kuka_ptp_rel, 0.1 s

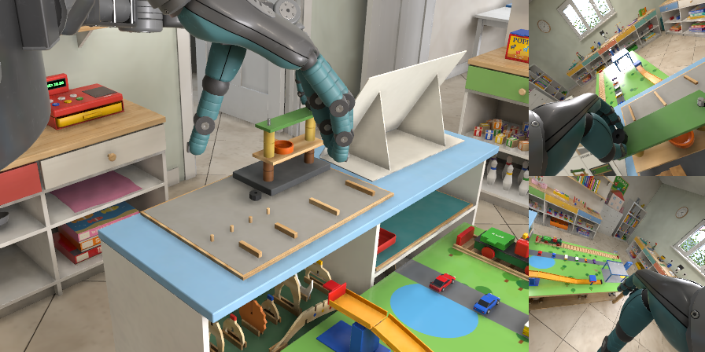R joints 36 124 -13 133 108 -58 34, 388 -361 485, 0 0 -100, 100 0 0, 96, tips 15 -12 123, 21 106 124, 4 106 125, -13 107 122. L joints 54 67 -53 57 110 -66 -63, 575 566 196, 0 0 -100, -75 66 0, 23, tips 14 -27 124, 24 -64 125, 7 -64 126, -10 -42 58. Torso joints 488. Base. Camera 351 -829 682, 7 89 -44, 100 -7 1

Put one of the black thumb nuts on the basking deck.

L: PTP_REL {A1 -0.20, A2 0.20, A3 0.04, A4 0.32, A5 0.08, A6 0.36, A7 0.41}
L: GRIP(8.2)
L: SET_thumb({thumb_x -0.5, thumb_y 2.2, thumb_z 0.6})
L: SET_index({index_x 0.3, index_y -1.4, index_z 0.4})
L: SET_middle({middle_x 0.0, middle_y -2.1, middle_z 1.1})
